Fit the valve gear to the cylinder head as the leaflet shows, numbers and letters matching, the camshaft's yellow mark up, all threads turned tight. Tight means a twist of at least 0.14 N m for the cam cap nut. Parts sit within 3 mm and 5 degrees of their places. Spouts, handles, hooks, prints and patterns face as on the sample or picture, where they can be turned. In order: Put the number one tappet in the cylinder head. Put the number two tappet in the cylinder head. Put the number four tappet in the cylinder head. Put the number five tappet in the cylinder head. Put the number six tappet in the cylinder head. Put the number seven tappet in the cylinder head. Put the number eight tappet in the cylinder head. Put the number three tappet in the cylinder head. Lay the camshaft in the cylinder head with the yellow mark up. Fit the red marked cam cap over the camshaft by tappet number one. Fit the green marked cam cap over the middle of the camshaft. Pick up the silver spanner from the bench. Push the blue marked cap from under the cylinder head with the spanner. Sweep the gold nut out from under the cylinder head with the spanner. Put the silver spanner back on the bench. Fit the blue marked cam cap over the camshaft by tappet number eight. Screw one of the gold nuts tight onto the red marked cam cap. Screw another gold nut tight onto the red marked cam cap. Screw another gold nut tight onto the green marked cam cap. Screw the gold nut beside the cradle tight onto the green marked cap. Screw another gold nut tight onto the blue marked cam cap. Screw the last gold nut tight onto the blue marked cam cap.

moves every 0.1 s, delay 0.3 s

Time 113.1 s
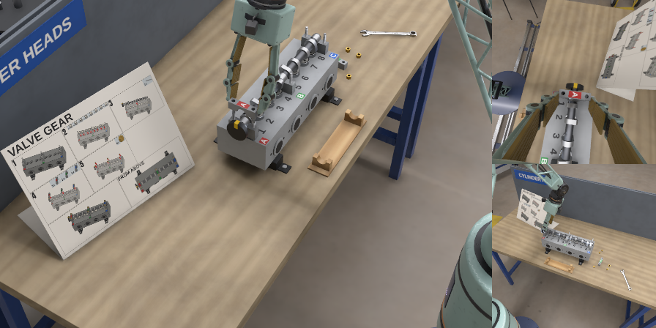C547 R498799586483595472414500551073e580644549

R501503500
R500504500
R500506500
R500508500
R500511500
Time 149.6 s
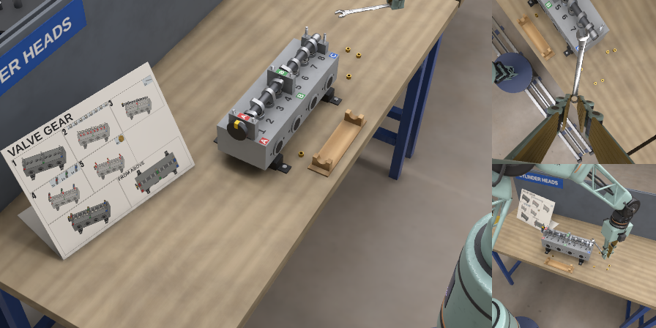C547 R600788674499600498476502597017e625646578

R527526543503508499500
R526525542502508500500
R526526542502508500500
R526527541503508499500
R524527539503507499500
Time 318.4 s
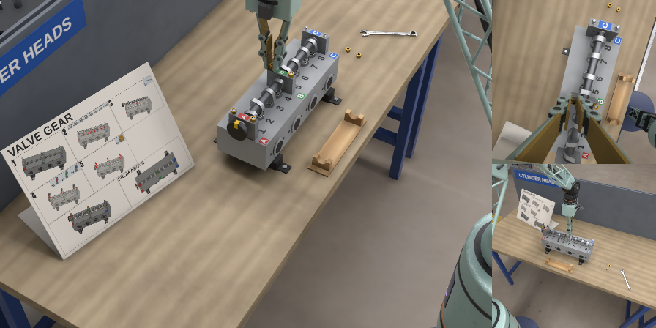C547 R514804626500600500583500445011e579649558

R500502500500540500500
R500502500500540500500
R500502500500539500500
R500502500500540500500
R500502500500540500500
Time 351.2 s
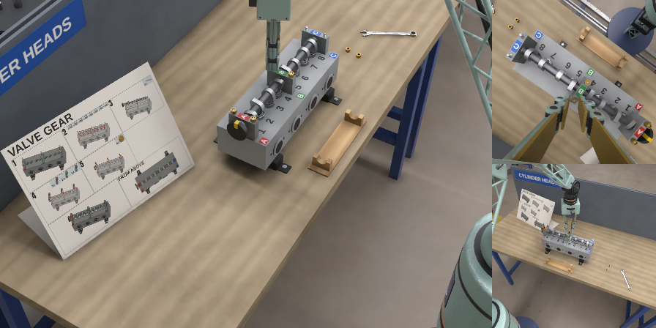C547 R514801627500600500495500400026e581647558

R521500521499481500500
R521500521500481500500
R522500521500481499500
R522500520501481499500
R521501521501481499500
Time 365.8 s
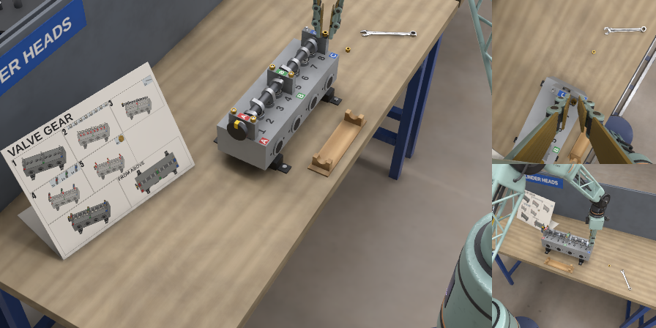C547 R550804660500600500599500487020e597651576

R500500500500460500500
R500500500500460500500
R500500500500461500500
R500500500500461500500
R500500500500460500500
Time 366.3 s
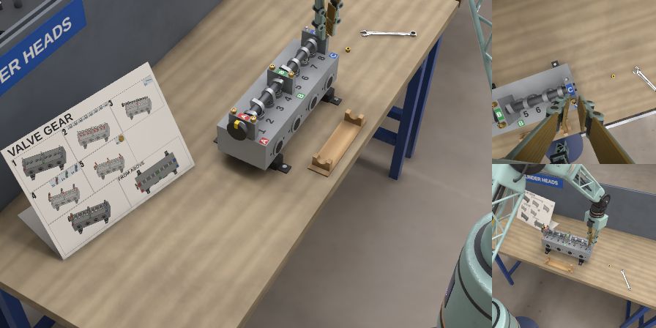C547 R550804660500600500576500565020e597651576

R500500501500460500500
R500500501500460500500
R500500500500460500500
R500500500501461500500
R499500500501461500500
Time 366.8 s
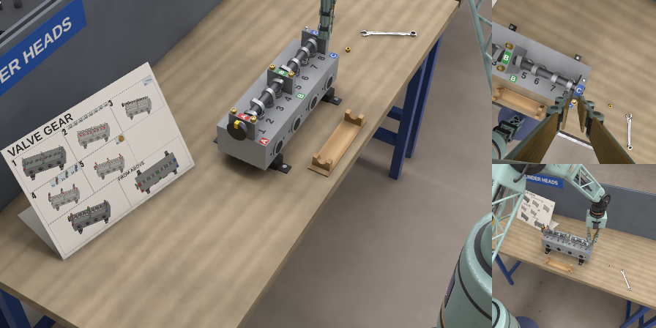C547 R550804660500600500510500600020e597652577

R500500500500460500500
R500500500500460500500
R500500500500460500500
R500499500500460500500
R500500500500467500480
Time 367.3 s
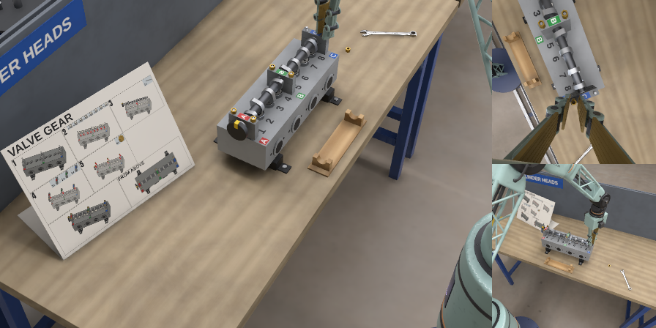C547 R550804660500600500445500583020e597652576

R500500500500480500500
hold
R500500500500502500500
R500500500500512500500
R500500500500527500500
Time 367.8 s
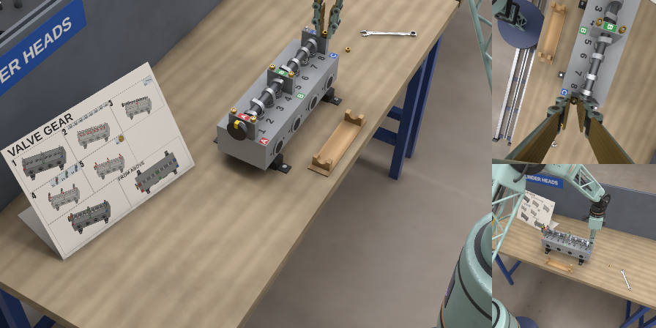C547 R550804660500600500406500533012e597652576

R500500500500537500500
R500500500500540500500
R500500500500540500500
R500500500500540500500
R500500500500540500500
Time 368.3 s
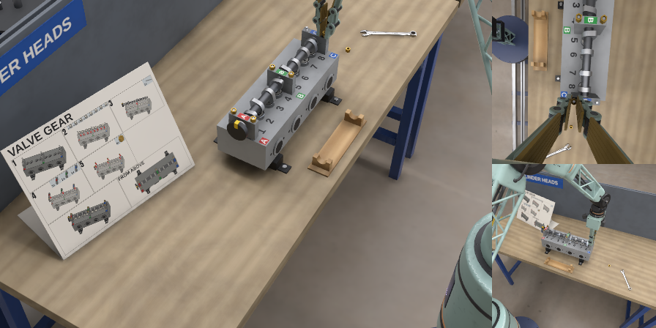C547 R550804660500600500423500564011e597652576

R500500500500540500500
R500500500500541500500
R500500500500540500500
R500500500500540500500
R500500500500540500500
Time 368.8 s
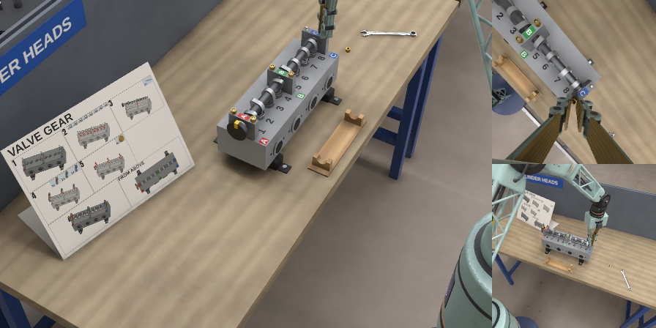C547 R550804660500600500490500599011e597651576

R500500500500540500500
R500500500500540500500
R500500500500540500500
R500500500500540500500
R500500500500540500500
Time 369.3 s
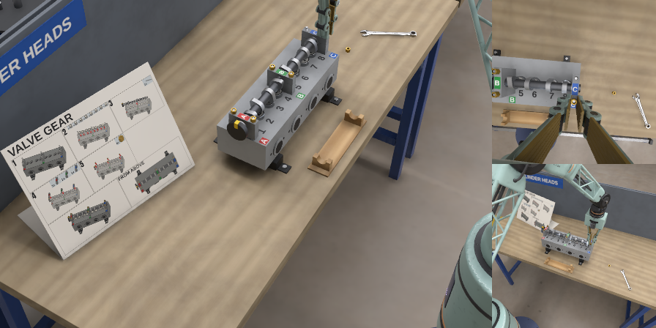C547 R550804660500600500568500573011e597651576

R500500500500540500500
R500500500500540500500
R500500500500540500500
R500500500500540500500
R500500500500540500500
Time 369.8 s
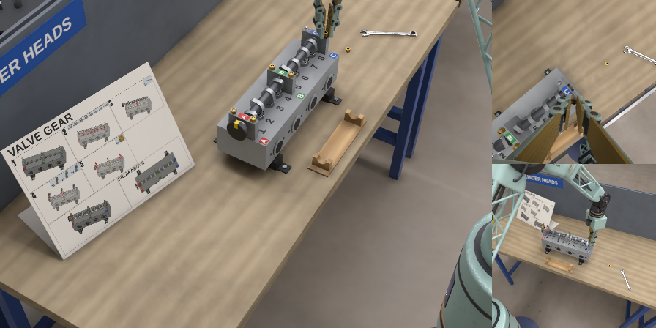C547 R550804660500600500600500506011e597651576

R500500500500541500500
R500500500500541500500
R500500500500540500500
R500500500500540500500
R500500500500540500500
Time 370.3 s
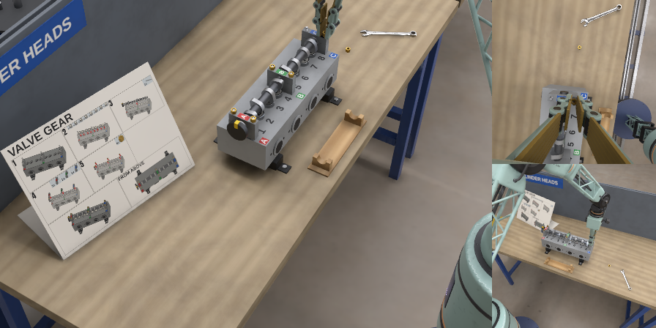C547 R550804660500600500575500434011e597652576

R500500500500540500500
R500500500500540500500
R500500500500540500500
R500500500500540500500
R500500500500540500500
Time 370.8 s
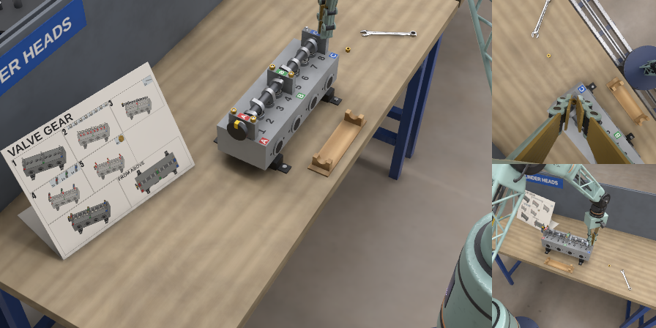C547 R550804660500600500508500400011e597652576

R500500500500540500500
R500500500500539500500
R500500500500527500500
hold
hold
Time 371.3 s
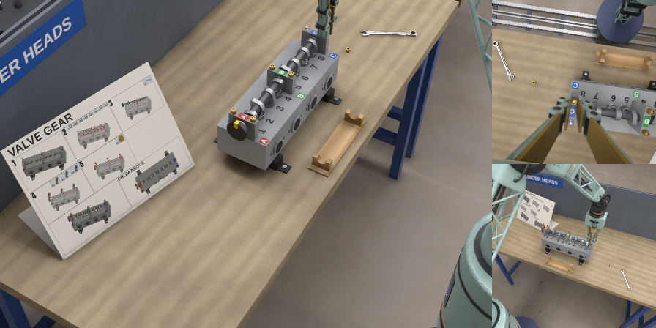C547 R550805660500600500437500423011e597652576

R500500500500497500510
R500500500500492500508
R500500500500479500500
R500500500500466500500
R500500500500461500500
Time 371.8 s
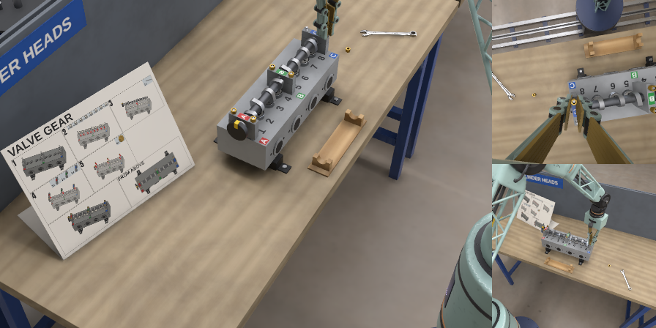C547 R550805660500600500427500432011e597652576

R500500500500460500500
R500500500500460500500
R500500500500460500500
R500500500500460500500
R500500500500460500500
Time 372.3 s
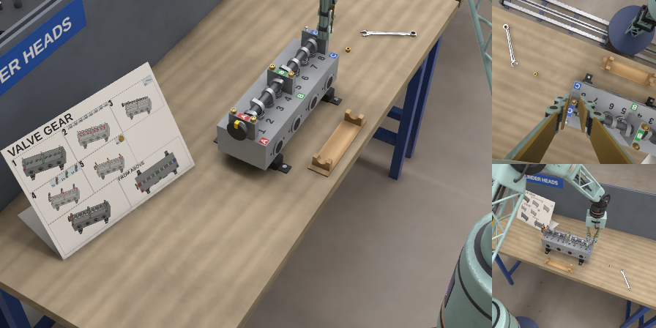C547 R550805660500600500476500403020e597652576

R500500500500460500500
R500500500500461500500
R500500500500461500500
R500500500500460500500
R500500500500460500500
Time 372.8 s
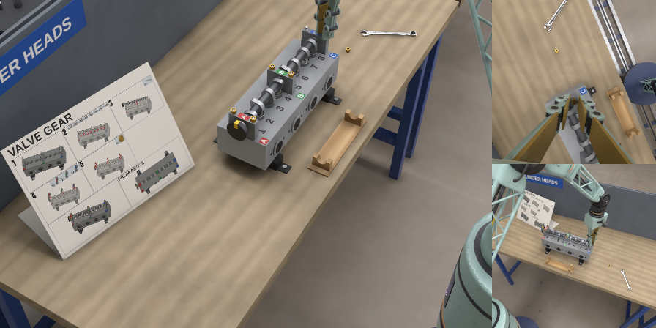C547 R550805660500600500557500418020e597651576

R500500500500461500500
R500500500500460500500
R500500500500460500500
R500500500500460500500
R500500500500461500500
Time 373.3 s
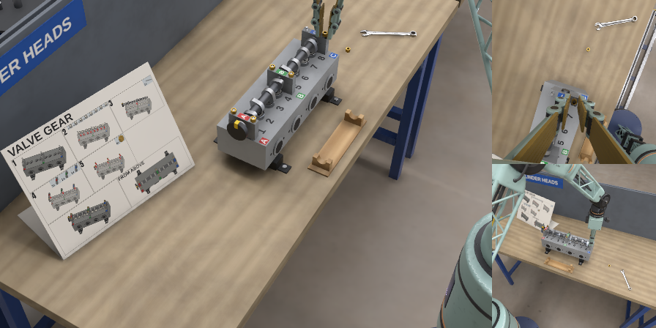C547 R550804660500600500596500472020e597651576

R500500500500460500500
R500500500500460499500
R500500500500460499500
R500500500500461500500
R500500500500461500500
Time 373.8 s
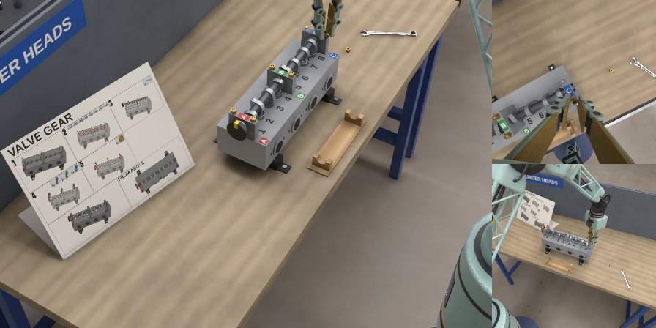C547 R550804660500600500585500553020e597652576

R500500500500460500500
R500500500500460500500
R500499500500461500500
R500500500500460500500
R500500500500460500500
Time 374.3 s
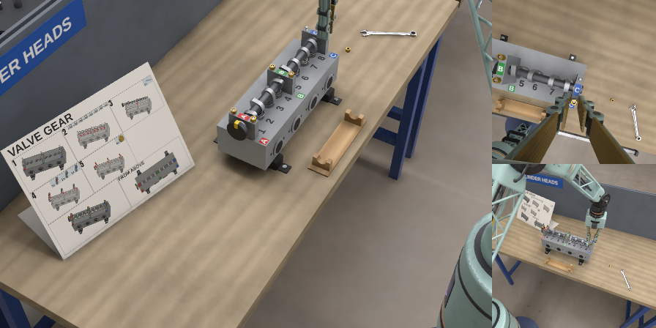C547 R550805660500600500524500597020e597652576

R500500500500461500500
R500500500500461500500
R500500500500460500500
R500500500500460500500
R500500500500461500500
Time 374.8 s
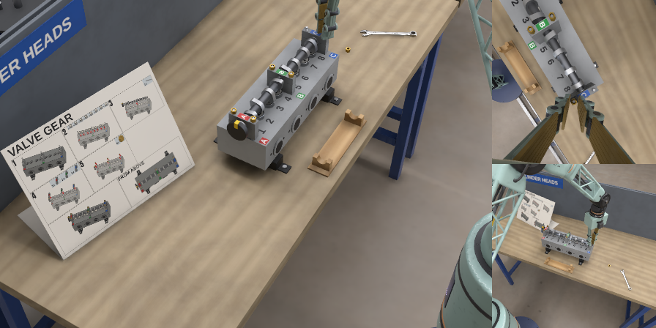C547 R550804660500600500451500587020e597652576

R500500500500467500480
R500500500500480500500
R500500500500493500500
R500500501500502500500
R500500501500512500500
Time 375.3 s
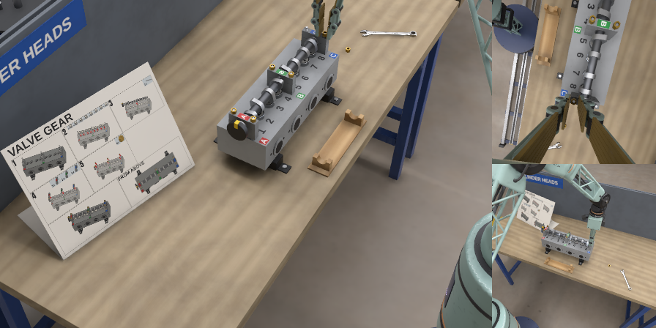C547 R550804660500600500407500536014e597652576

R500500500500527500500
R500500500500537500500
R500500500500540500500
R500500500500541500500
R500500500500541500500
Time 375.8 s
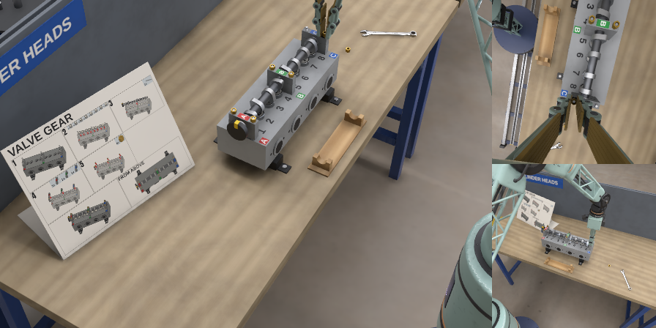C547 R550804660500600500418500558011e597652576

R500500500500540500500
R500500500500540500500
R500500500500540500500
R500500500500540500500
R500500500500540500500
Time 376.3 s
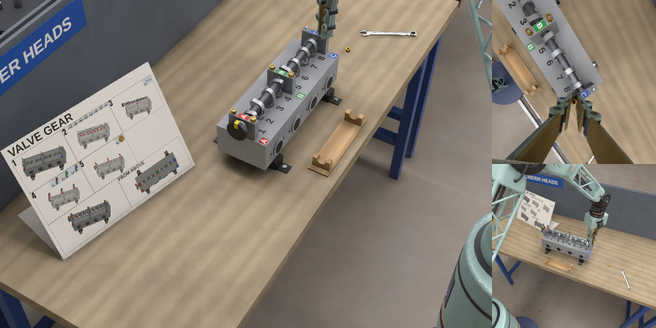C547 R550804660500600500482500598011e597652576

R500500500500540500500
R500500500500540500500
R500500500500540500500
R500500500500540500500
R500500500500540500500
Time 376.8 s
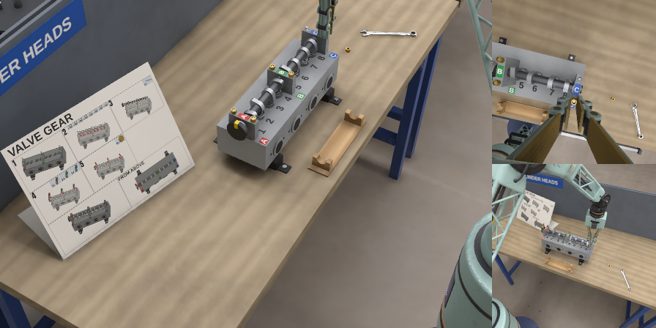C547 R550804660500600500556500583011e597652576

R500500500500540500500
R500500500500541500500
R500500500500540500500
R500500500500540500500
R500500500500540500500
